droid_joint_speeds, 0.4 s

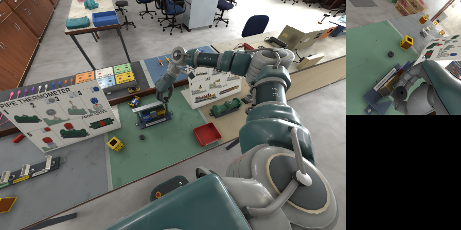R joints 87 53 -100 87 -54 67 100, 517 -170 168, 0 0 -100, -22 98 0, 21, tips 17 29 124, 23 65 125, 6 65 125, -10 40 64, -21 39 58. Torso joints 799. Base. Head -24 57. Camera 117 -34 657, 49 -22 -84, -41 -91 0

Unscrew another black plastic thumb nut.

[0.04, -0.58, -0.05, -0.55, -0.15, 1.12, -1.58, 0.95, 0.002, 0.014, -0.008, 0.000, -0.011, -0.003, -0.001, -0.009, -0.004, 0.000, 0.000, -0.004, 0.001, 0.000, -0.007, -0.003, 0.000, 0.000, 0.000, 0.00, 0.00]
